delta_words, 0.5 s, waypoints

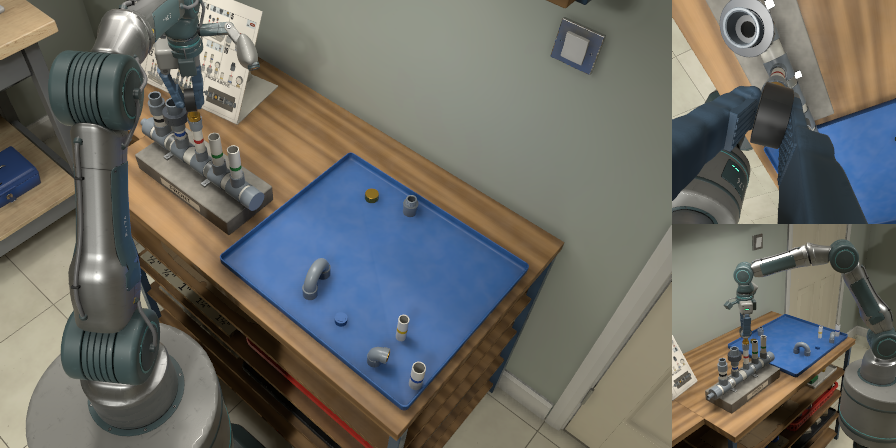R -292 938 1098, -1 100 0, 99 1 15, 21. Base. Camera 1209, 1 78 63, 100 -1 0

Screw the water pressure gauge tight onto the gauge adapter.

R right 17 away 4 ccw 2 open 47 B500500500
